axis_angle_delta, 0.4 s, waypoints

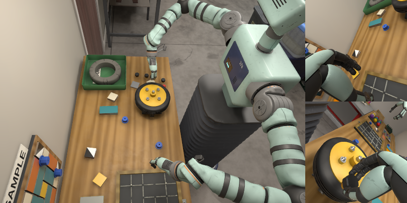R 394 -178 1026, 0 0 -100, -1 100 0, 21, tips 13 22 104, 20 56 106, 5 56 104. L 399 375 1103, 0 1 -100, -83 56 1, 47, tips 13 -9 105, 20 -69 106, 6 -69 105. Base. Camera 522 587 1898, -11 -55 -83, -99 6 9

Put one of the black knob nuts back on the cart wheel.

right position: 3.0 5.5 0.9; rotation: 0.00 0.01 1.00 25.6; gripper: 0.7; thumb: 0.2 1.2 -0.3; index: -0.1 -0.8 -0.2; middle: 0.0 -0.5 -0.2
left position: 0.0 0.1 0.0; rotation: 0.19 -0.03 -0.98 0.9; gripper: 4.7; thumb: 0.0 0.0 0.0; index: 0.0 0.0 0.0; middle: 0.0 0.1 0.0
base: 0.0 0.1 0.0
